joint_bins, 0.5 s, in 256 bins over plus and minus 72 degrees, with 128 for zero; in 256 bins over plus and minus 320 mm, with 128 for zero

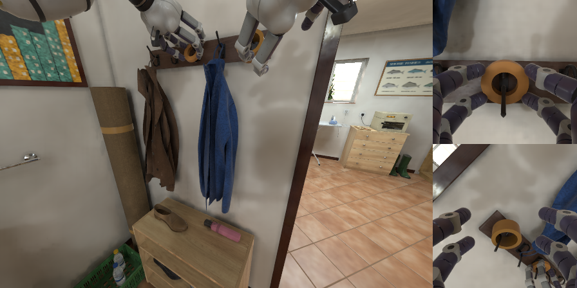R joints 158 25 -100 107 -104 95 130, 632 -175 989, 94 -27 -22, 3 69 -72, 119, tips 30 -72 234, 29 73 234, -29 72 234, -29 -72 234. L joints 138 21 -101 57 -70 53 105, 946 107 1036, 81 -44 -39, 48 88 0, 68, tips 30 46 234, 29 -47 234, -29 -46 233, -29 46 233. Torso joints 567. Camera 164 -1 853, 94 -1 -34, -1 -100 0

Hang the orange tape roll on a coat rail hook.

128 128 128 128 128 128 128 151 128 128 128 128 128 128 128 128 128 128 128 128 128 128 128 129 128 128 128 66 128 128 128 128 128 128 128 128 128 128 128 128 128
